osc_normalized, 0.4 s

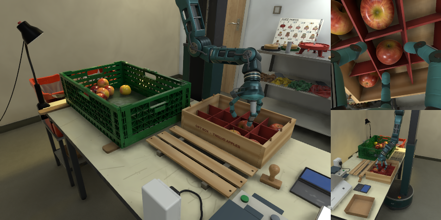R 132 446 105, 0 0 -100, -71 -71 0, 77, tips 0 -47 152, 40 23 152, -41 24 152. Base. Camera 893 797 532, -59 -67 -45, -75 67 0

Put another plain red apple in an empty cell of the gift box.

[0.526, -0.157, 0.235, 0.009, -0.038, -0.289, -0.07, 0.000, 0.000, 0.000, 0.000, 0.000, 0.000, 0.000, 0.000, 0.000, 0.000, 0.000, 0.000]
